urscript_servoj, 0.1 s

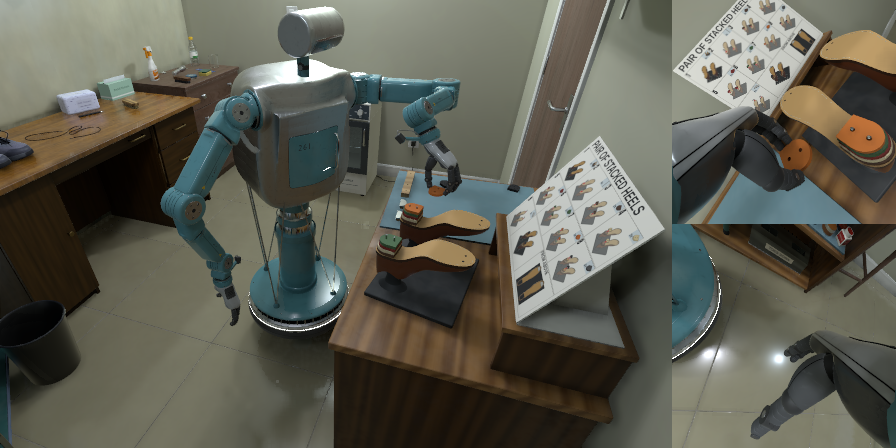R joints 31 50 -116 77 -15 -32 113, 108 -384 426, -49 -14 -86, 86 4 -50, 96, tips 15 -12 123, 21 106 124, 4 106 125. L joints 104 39 -89 113 55 -88 84, 559 156 942, 1 1 -100, -98 -18 -1, 41, tips 15 -18 124, 24 -74 125, 7 -73 125. Torso joints 221. Base. Camera 1152 -711 1476, -65 52 -55, 62 78 1
servoj([0.5337, 0.8791, -2.0331, 1.3390, -0.2544, -0.5504, 1.9754]) # right
rq_move(0) # right
set_thumb([0.015, -0.012, 0.123]) # right
set_index([0.021, 0.106, 0.124]) # right
set_middle([0.004, 0.106, 0.125]) # right
servoj([1.8079, 0.6877, -1.5475, 1.9660, 0.9604, -1.5296, 1.4584]) # left
rq_move(146) # left
set_thumb([0.015, -0.018, 0.124]) # left
set_index([0.024, -0.074, 0.125]) # left
set_middle([0.007, -0.073, 0.125]) # left
set_torso([0.221])
set_base([0.000, 0.000, 0.0000])

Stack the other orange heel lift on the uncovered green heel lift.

servoj([0.5339, 0.8798, -2.0329, 1.3407, -0.2546, -0.5512, 1.9752]) # right
servoj([1.8167, 0.6074, -1.5237, 1.8474, 1.0417, -1.3282, 1.1355]) # left
rq_move(186) # left
set_thumb([0.016, -0.024, 0.124]) # left
set_index([0.023, -0.071, 0.125]) # left
set_middle([0.007, -0.071, 0.124]) # left
